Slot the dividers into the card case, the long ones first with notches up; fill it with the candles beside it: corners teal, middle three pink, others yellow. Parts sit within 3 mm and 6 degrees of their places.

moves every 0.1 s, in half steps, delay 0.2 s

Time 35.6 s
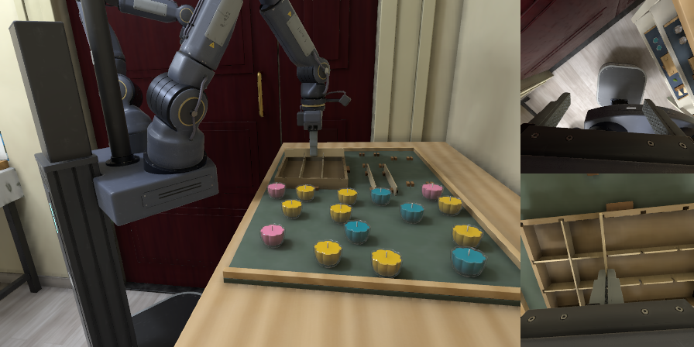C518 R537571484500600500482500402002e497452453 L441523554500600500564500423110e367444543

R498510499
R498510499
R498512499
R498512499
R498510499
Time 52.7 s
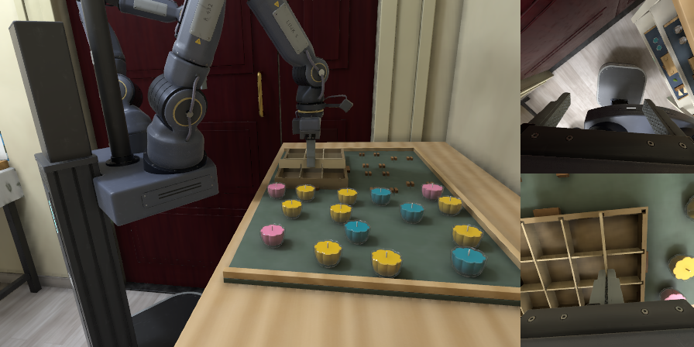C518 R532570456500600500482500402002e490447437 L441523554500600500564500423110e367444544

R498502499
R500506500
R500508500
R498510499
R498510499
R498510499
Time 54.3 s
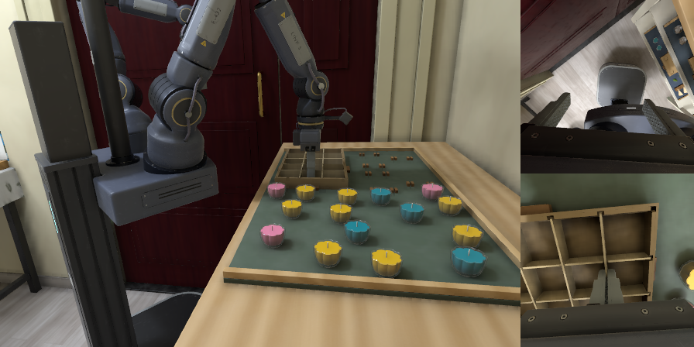C518 R532578456500600500482500402002e496451441 L441523554500600500564500423110e367444544

R498500499
hold
hold
hold
hold
R498498499
hold
hold
hold
R498498499500500500525
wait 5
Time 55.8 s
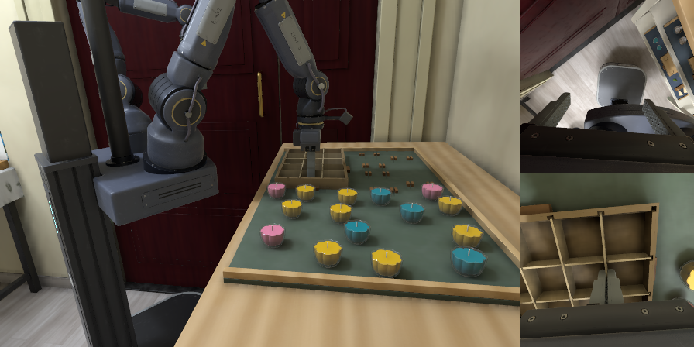C518 R532577456500600500482500402004e496451441 L441523554500600500564500423110e367444544

hold
hold
R498486499500500500529
R498450499
R497426490502498501500
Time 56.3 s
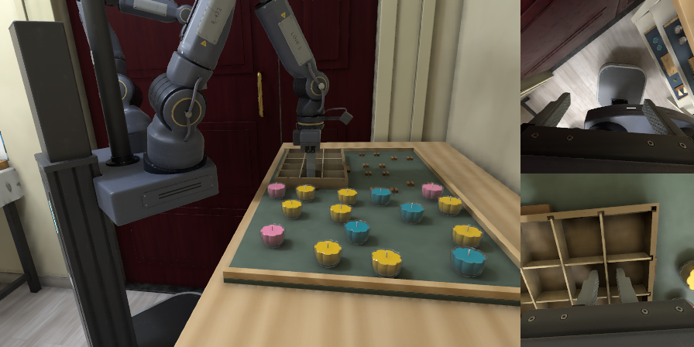C518 R532577456500600500482500402041e495450441 L441523554500600500564500423110e367444544

R492432474502490501500
R487456451500478500500
R480482423498464499500
R473500400500454500500
R473514394500450500500
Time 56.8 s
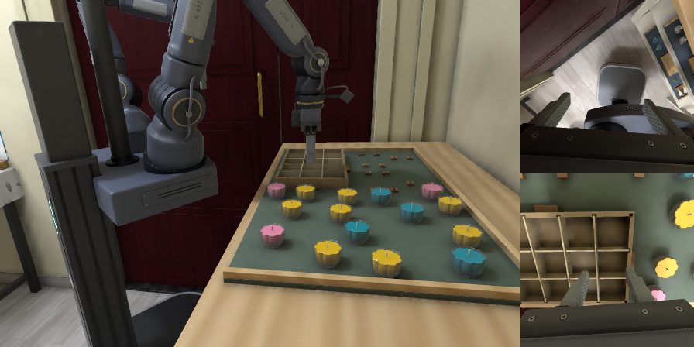C518 R529564447500600500497500400056e482445430 L441523554500600500564500423110e367444544

R473520400500454500500
R480522423498464499500
R486518453498476499500
R493510478
hold
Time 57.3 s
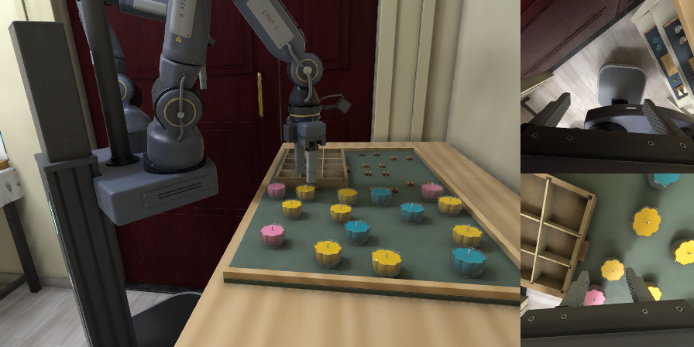C518 R524568425500600500531500405056e479445425 L441523554500600500564500423110e367444544

hold
hold
hold
R500500500
hold
R500500500
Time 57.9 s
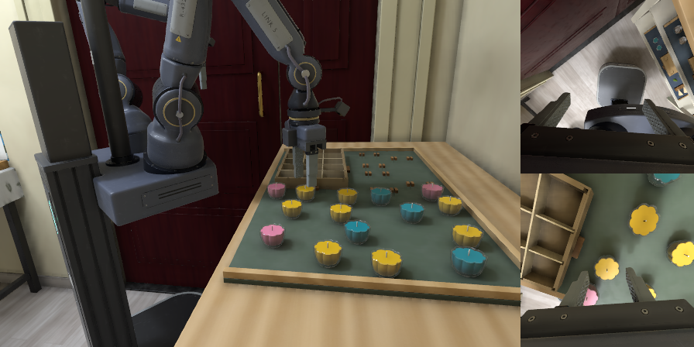C518 R524569425500600500533500405056e480445425 L441523554500600500564500423110e367444544

hold
hold
R498508499
R498516499
R497520501
R497518501
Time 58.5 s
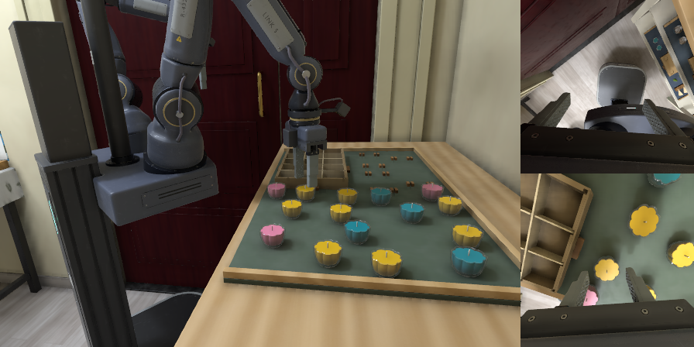C518 R524570424500600500532500405056e482446426 L441523554500600500564500423110e367444544

R500512500
R498506499500500500478
hold
R498500499
hold
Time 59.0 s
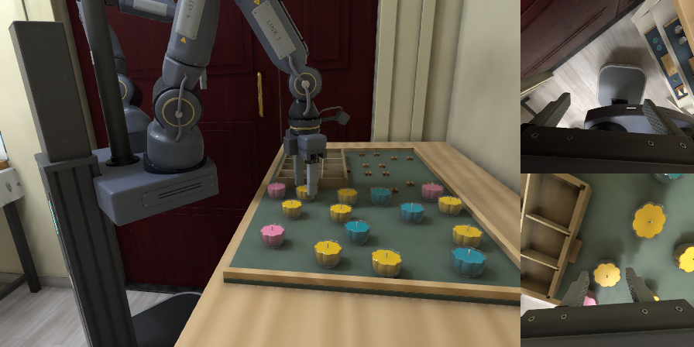C518 R524574425500600500532500405056e485447427 L441523554500600500564500423110e367444544

hold
hold
hold
hold
R498484499
R499470504
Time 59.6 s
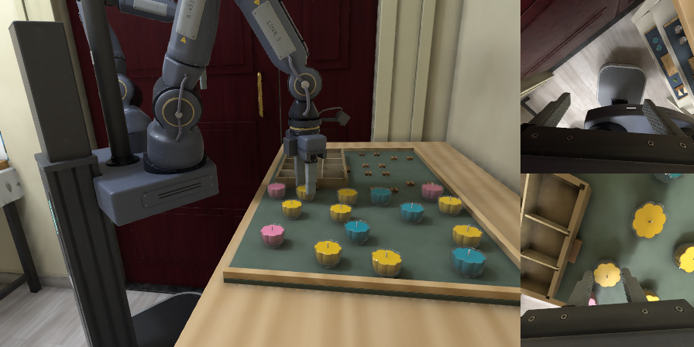C518 R524574425500600500532500405043e485447427 L441523554500600500564500423110e367444544

R503462522500498500500
R509460549500494500500
R516464584500490500500
R521472611500488500500
R526482629500488500500
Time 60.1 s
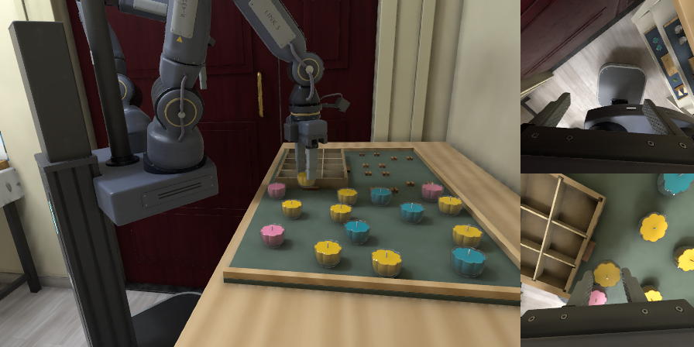C518 R526565434500600500536500407043e479445426 L441523554500600500564500423110e367444544

R526488634502488501500
R528494636502486501500
R526498636502486501500
R526502636500486500500
R526502634501488498500
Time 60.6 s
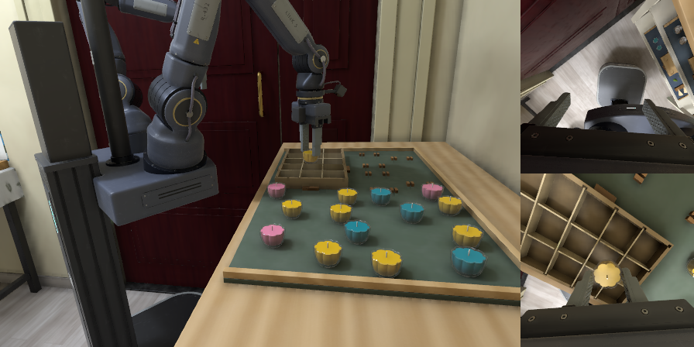C518 R533563468500600500546500411043e489447438 L441523554500600500564500423110e367444543

R526504629503488499500
R523504624503488499500
R520502598500490500500
R513500566500492500500
R505500534
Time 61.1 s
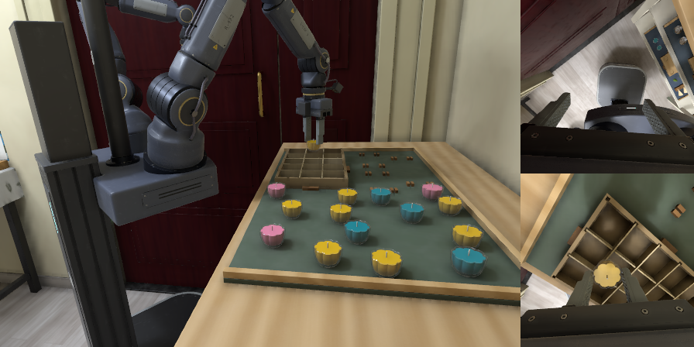C518 R540564500500600499555500417043e499454457 L441523554500600500564500423110e367444543

hold
hold
hold
hold
hold
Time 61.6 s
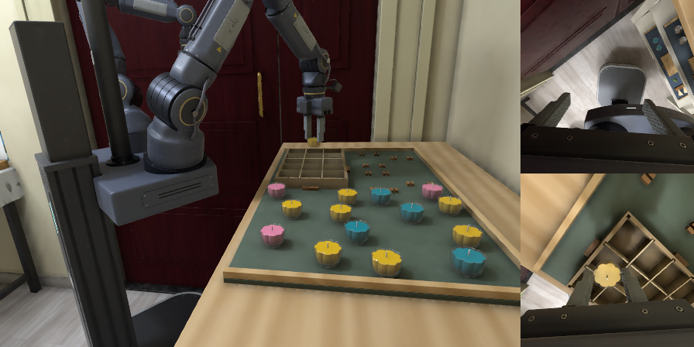C518 R540564504500600500557500418043e500455460 L441523554500600500564500423110e366444543

R499498497
hold
R499498497
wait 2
R501506498
R501516498
R501526498
R498532499
R496530499
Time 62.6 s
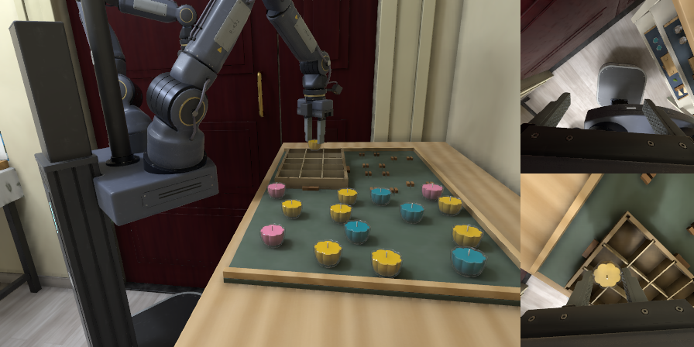C518 R541567504500600500557500418043e502456461 L441523554500600500564500423110e367444543

R498520499
R499512497
R498504499501500498512
R498500499
hold
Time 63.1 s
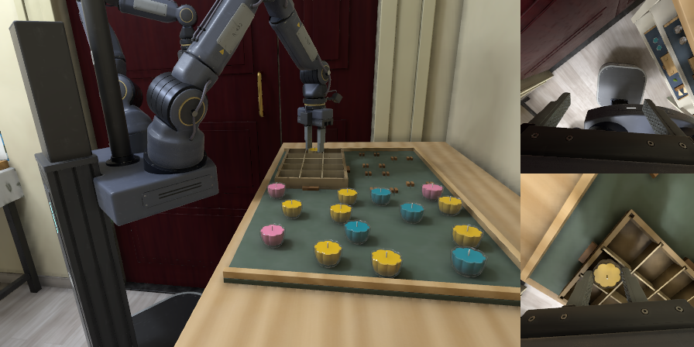C518 R541573504500600500557500418043e504458463 L441523554500600500564500423110e366444543

hold
hold
hold
R498478499
R498458495
R489454477502500501500
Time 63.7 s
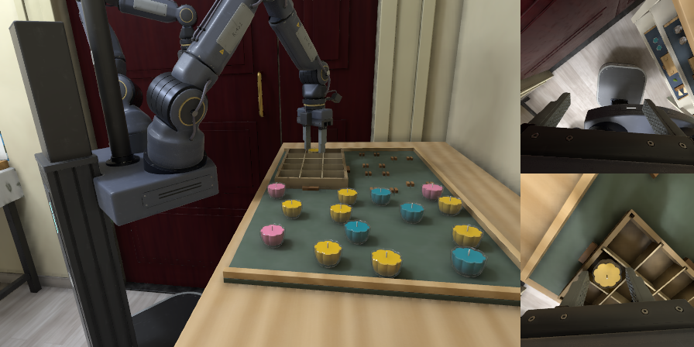C518 R541571504500600500557500418055e503458463 L441523554500600500564500423110e366444543

R478466452
R465476423500502500500
R453484397
R445490382
R443494375
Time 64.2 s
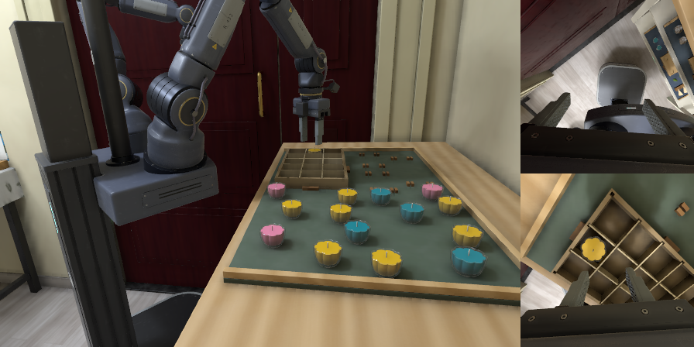C518 R534563490500600500556500417055e495450449 L441523554500600500564500423110e367444543

R444500373499502502500
R443504371
R442506373500502500500
R441508374
R443512377498502499500
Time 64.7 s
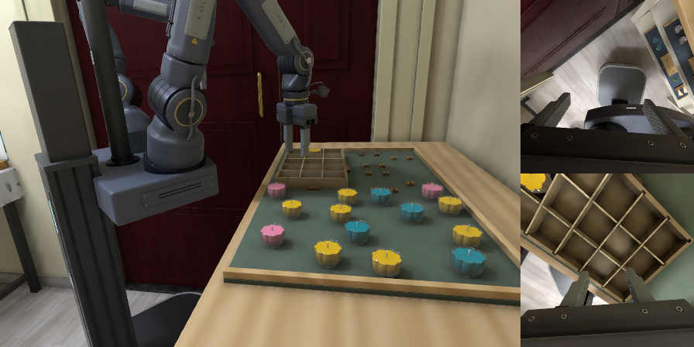C518 R520563457500600501555501417055e479444428 L441523554500600500564500423110e367444543

R446516385
R458520407
R469522435
R484516465
hold
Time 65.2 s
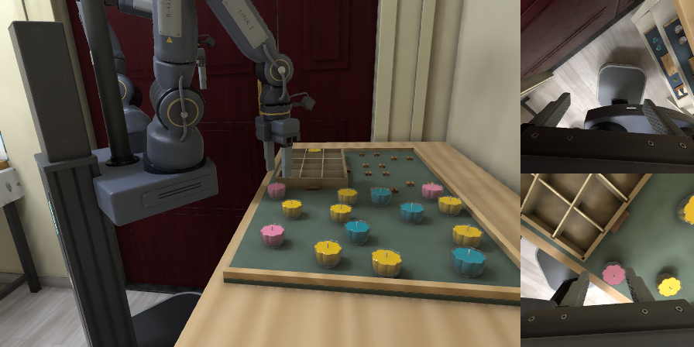C518 R508568432500600501555501416055e468443421 L441523554500600500564500423110e367444544

R501500498
hold
hold
R500506500500502500500
R500516500
R498522499
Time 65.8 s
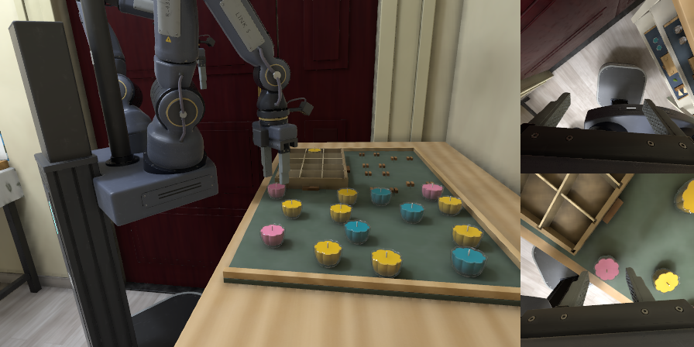C518 R508569430500600500555500416055e469443421 L441523554500600500564500423110e367444544

R498520499
R498512499
R498506499500500500478
hold
hold
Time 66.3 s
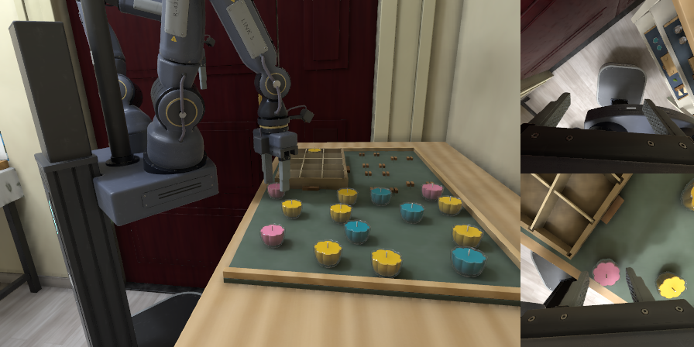C518 R508573430500600500554500416055e475444424 L441523554500600500564500423110e367444544

hold
hold
hold
hold
hold
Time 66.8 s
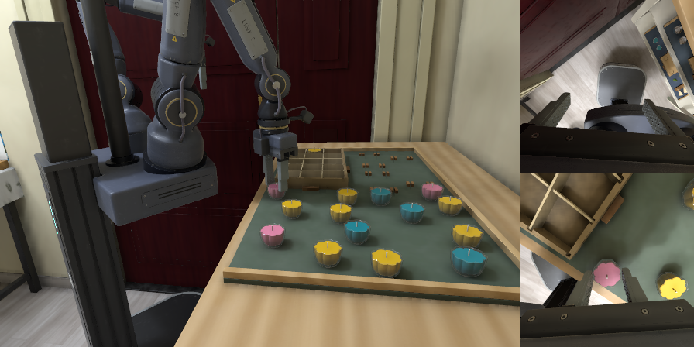C518 R508574430500600500554500416043e475444424 L441523554500600500564500423110e367444544

hold
hold
R499498502
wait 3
R498482499
R499464504
R510456520
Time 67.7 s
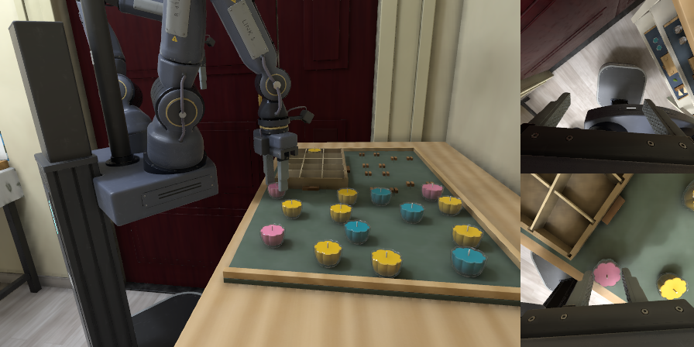C518 R508573430500600500554500416043e474444423 L441523554500600500564500423110e367444544

R521462543
R539470577
R552478602500498500500
R559486619
R561492624500498500500
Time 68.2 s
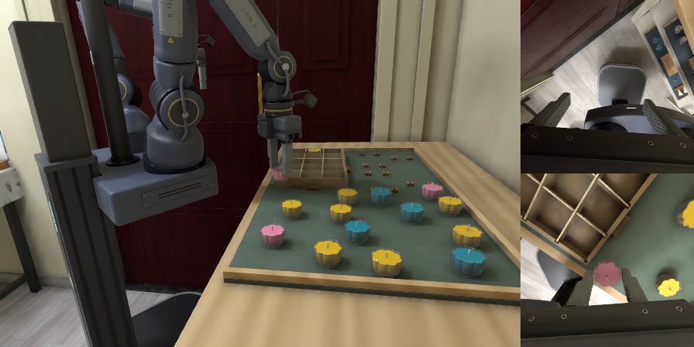C518 R513564442500600500554500416043e472443423 L441523554500600500564500423110e367444543

R563498625502498501500
R562502622
R559502617503498499500
R557502612501498498500
R545502591501498498500
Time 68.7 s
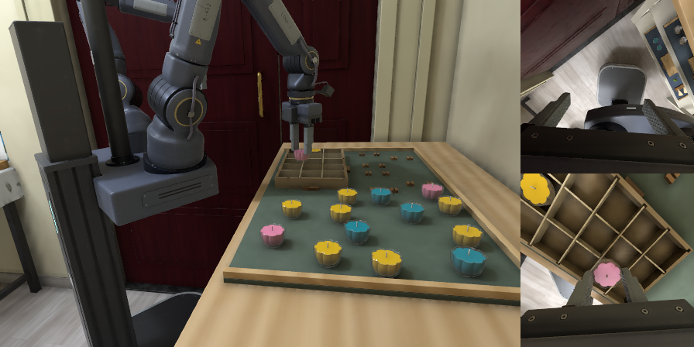C518 R529563473499600500556500417043e491448441 L441523554500600500564500423110e367444543

R531502563
R515500530
hold
hold
hold
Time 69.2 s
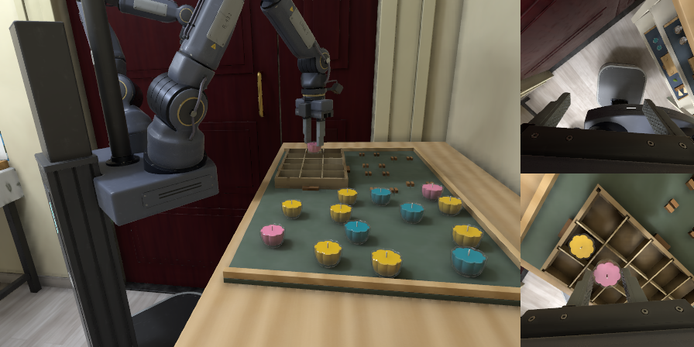C518 R538564491500600500556500417043e497451451 L441523554500600500564500423110e366444543

hold
hold
hold
R499498497
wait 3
R498506499500514500500
R498516499500528500500
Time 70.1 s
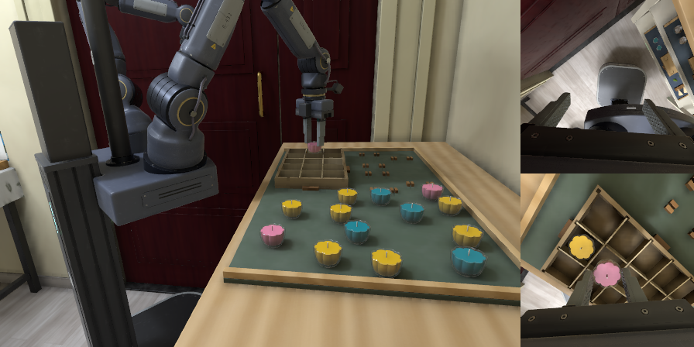C518 R538564490500600500556500417043e497451451 L441523554500600500564500423110e367444543

R498528499500524500500
R498532499
R498528499
R498522499
R498512499
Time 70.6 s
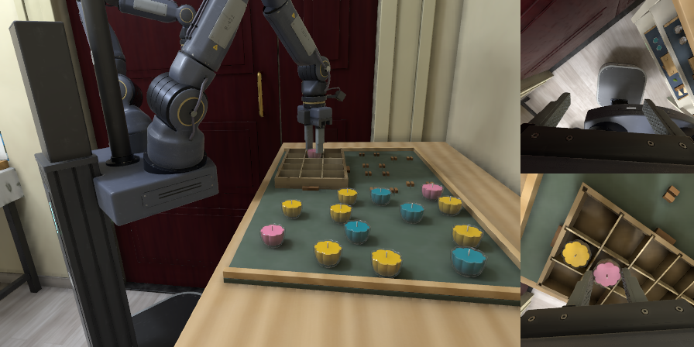C518 R538571490500600500545500411043e500454455 L441523554500600500564500423110e367444543

R497506497500500500512
hold
hold
hold
hold
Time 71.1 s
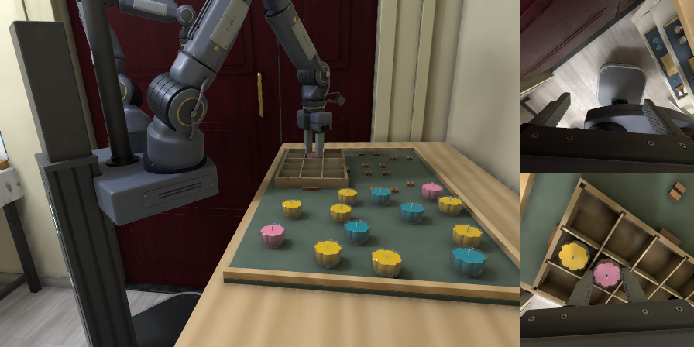C518 R538573490500600500545500411051e501454455 L441523554500600500564500423110e367444543

hold
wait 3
R498478499
R499458497
R501454479500498500500
R502466456500494500500
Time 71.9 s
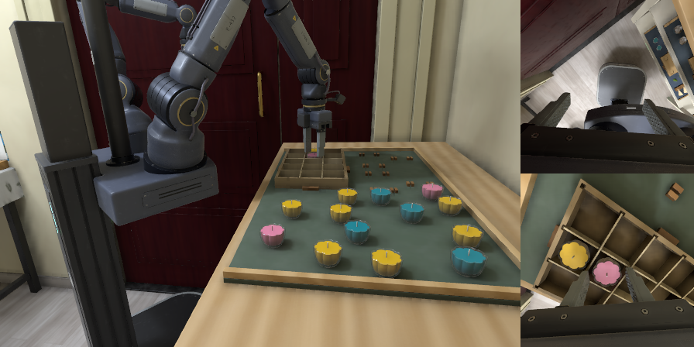C518 R538569490500600500545500411055e499453454 L441523554500600500564500423110e367444543

R507478422500488500500
R510486398500484500500
R511490381500484500500
R511496375500482500500
R510500370500482500500
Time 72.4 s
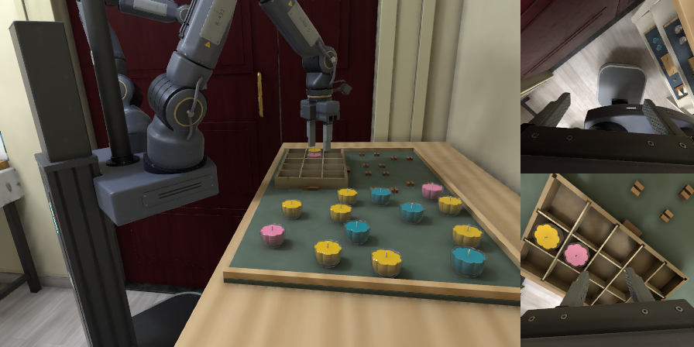C518 R540563470500600500554500416055e493449440 L441523554500600500564500423110e367444543

R510504370500482500500
R512506371498482499500
R512508371498480499500
R512510379500482500500
R509514387500484500500
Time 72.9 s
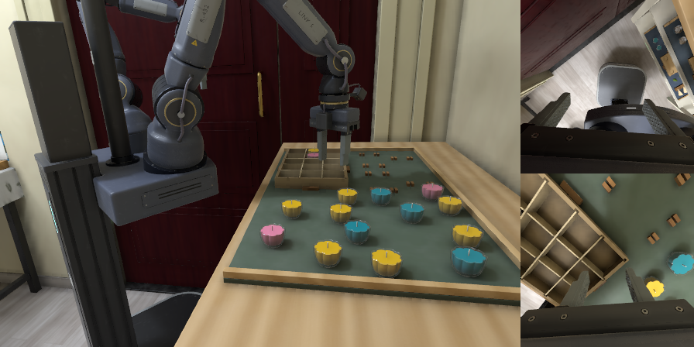C518 R544564437500600500567500426055e490449429 L441523554500600500564500423110e367444544

R508518410498486499500
R504520438498490499500
R500512468
hold
hold
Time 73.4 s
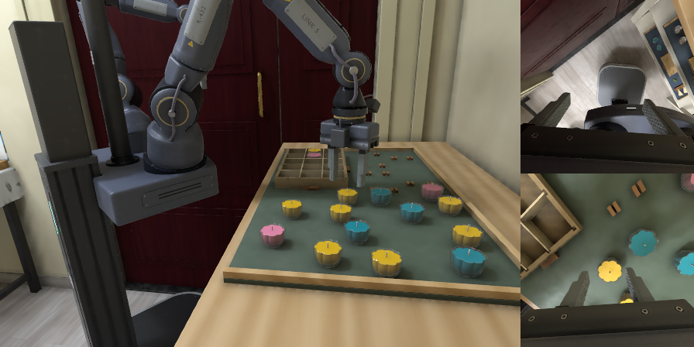C518 R546569416499600500574501433055e494452425 L441523554500600500564500423110e367444544

hold
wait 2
R497498501
R497498503
hold
hold
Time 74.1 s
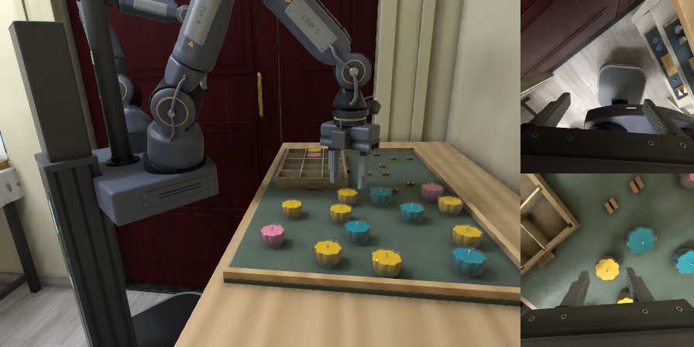C518 R546569417500600500574500433055e494452425 L441523554500600500564500423110e367444544

hold
R499508497
R499516497500498500500
R498520499
R498518499
R498512499
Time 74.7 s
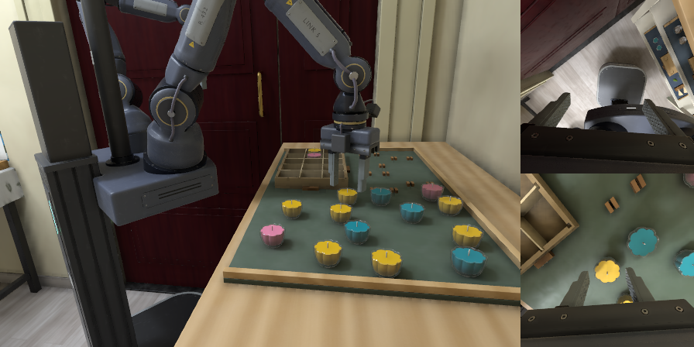C518 R546572416500600500575500433055e496453425 L441523554500600500564500423110e367444544

R498506499501500498478
hold
hold
hold
hold
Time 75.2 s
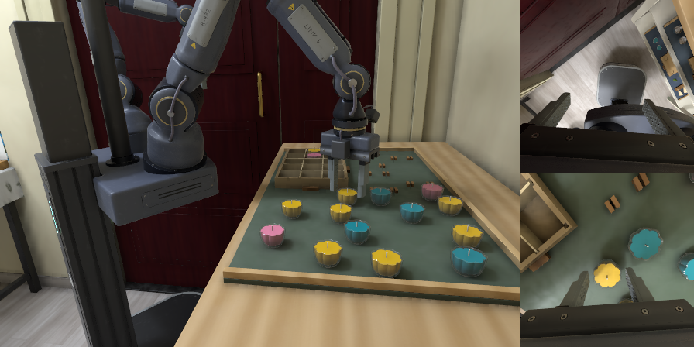C518 R546574416500600500575500433044e497454425 L441523554500600500564500423110e367444544

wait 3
R498486499
R499472504
R500462519500502500500
R500464542500504500500
R503470573500508500500
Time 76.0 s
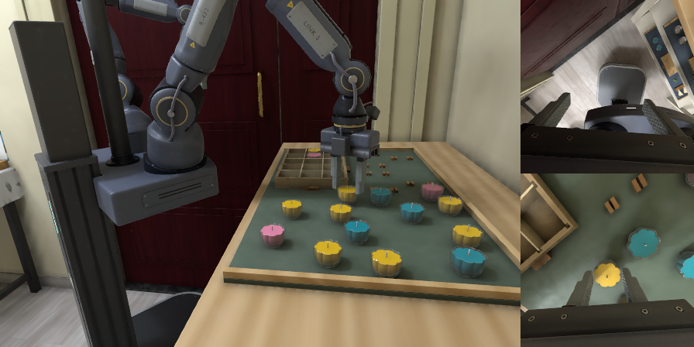C518 R546570417500600500574500433043e494452425 L441523554500600500564500423110e367444544

R506476599500510500500
R509482617500510500500
R509488621500510500500
R509492623502512501500
R509496623502512501500
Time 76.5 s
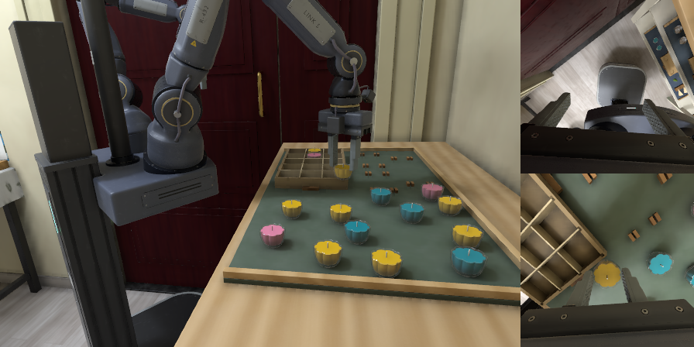C518 R548564440500600500569500428043e493450432 L441523554500600500564500423110e367444544

R508498625502512501500
R507500623500512500500
R508500619501512498500e524514567
R508500608501510498500
R505500586502508501500
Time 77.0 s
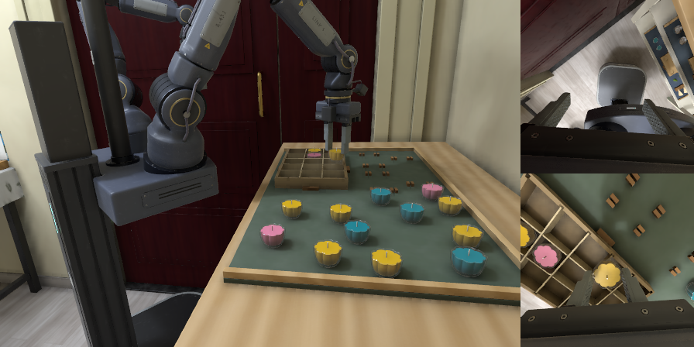C518 R550564471500600500561500421043e500453446 L441523554500600500564500423110e367444543

R503500560
R500498530500502500500
hold
hold
hold
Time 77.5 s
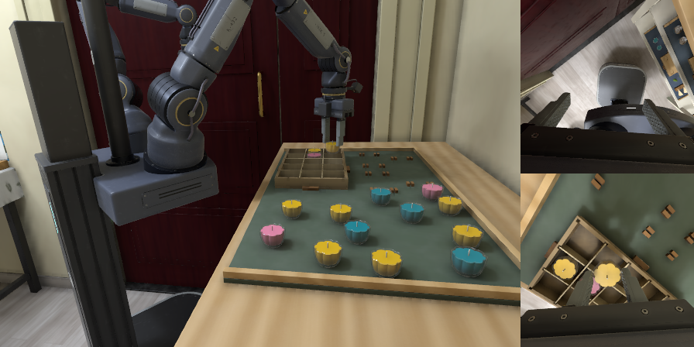C518 R552564488500600500557500418043e502455454 L441523554500600500564500423110e366444543

hold
hold
R499498497
hold
R499498497
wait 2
R500506500
R500516500
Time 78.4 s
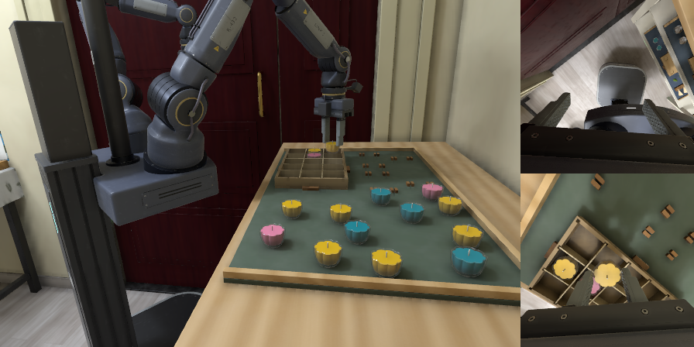C518 R552564488500600500557500418043e502455454 L441523554500600500564500423110e367444543

R498528499
R498532499
R498530499
R499522497
R499512497501500498500
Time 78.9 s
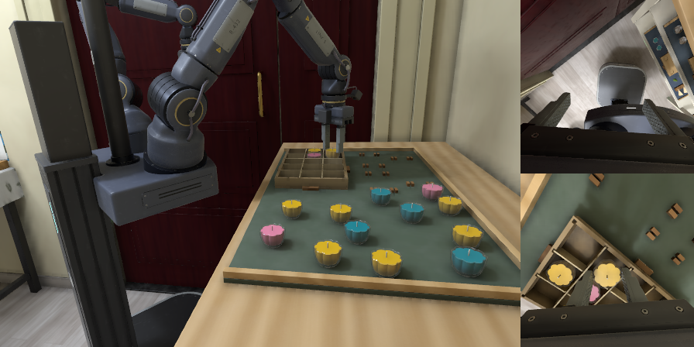C518 R552571488500600500557500418043e505458456 L441523554500600500564500423110e367444543

R498504499501500498512
hold
hold
hold
hold
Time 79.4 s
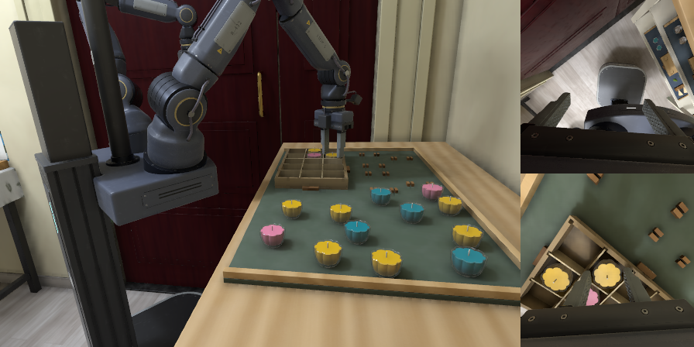C518 R552573488500600500557500418055e506458456 L441523554500600500564500423110e366444543

hold
R498478499
R499460496
R501456479
R505466455
R509478423502502501500
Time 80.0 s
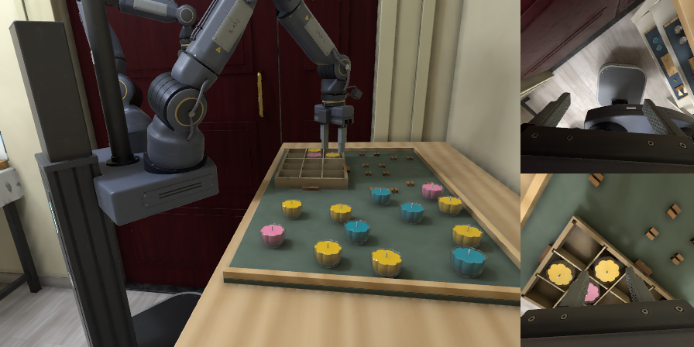C518 R552567487501600500557500418055e503456454 L441523554500600500564500423110e367444543

R515484400
R517492383500502500500
R517496377
R519500371
R519502371500502500500
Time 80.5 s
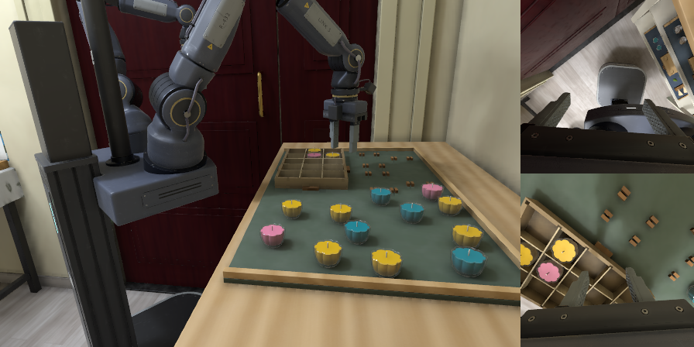C518 R556563461500600501556500417055e500453441 L441523554500600500564500423110e367444543

R518506373
R517508377
R517512377498502499500
R515516387
R511518411
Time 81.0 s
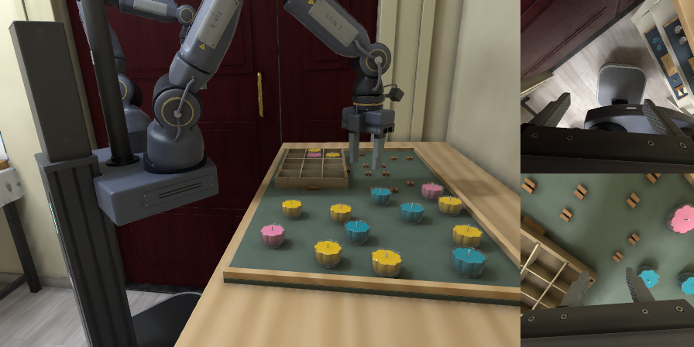C518 R561565429500600501555501417055e502456430 L441523554500600500564500423110e367444543

R506518439
R502510469
hold
R498498499
hold
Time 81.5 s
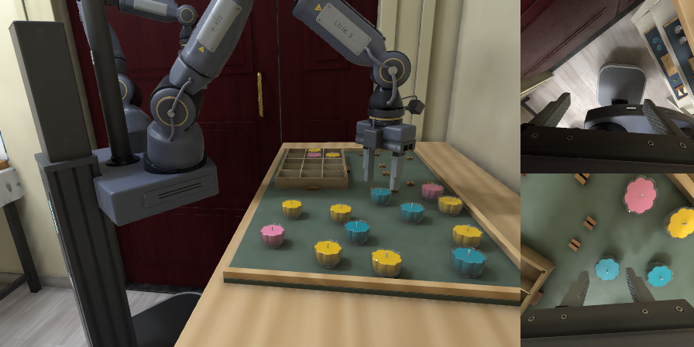C518 R563569415500600500555500416055e505459426 L441523554500600500564500423110e367444544

hold
hold
R497498501
R497498503
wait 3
R498506499
R498514499
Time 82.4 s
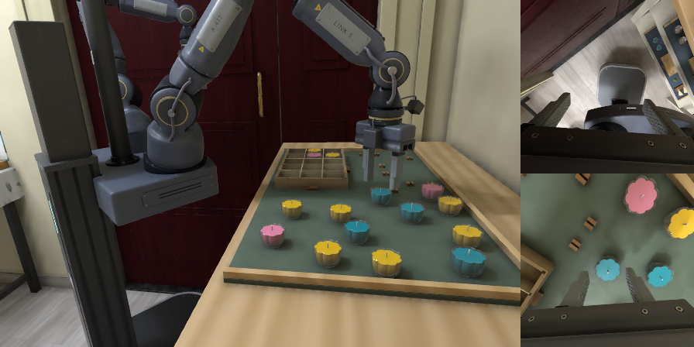C518 R563569415500600500555500416055e505459427 L441523554500600500564500423110e367444544

R496520499
R496518499
R498512499
R498504499500500500478
R498500499
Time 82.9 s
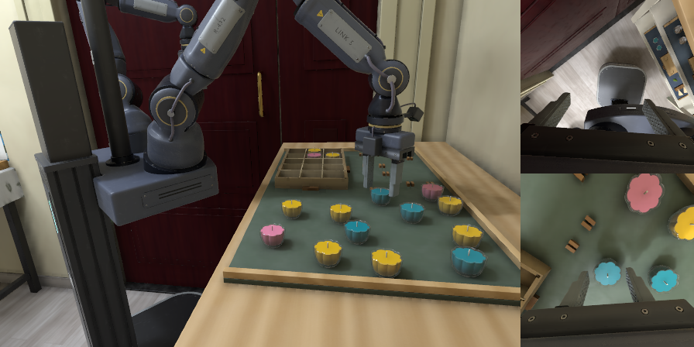C518 R563573415500600500555500416055e507461426 L441523554500600500564500423110e367444544

hold
hold
hold
hold
hold
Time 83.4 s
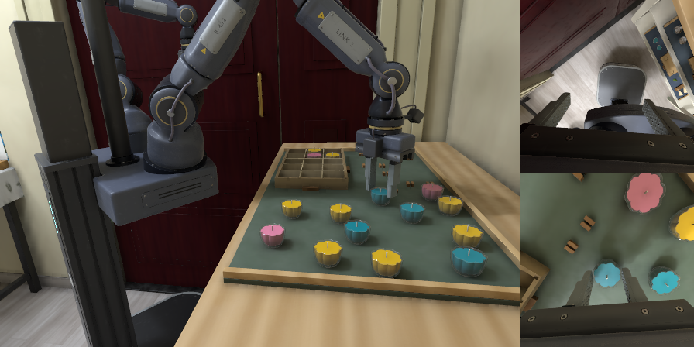C518 R563574415500600500555500416043e507461426 L441523554500600500564500423110e367444544

hold
R497484501
R497470503
R495466520
R492470542
R491474577
R489478600
R486480622500498500500
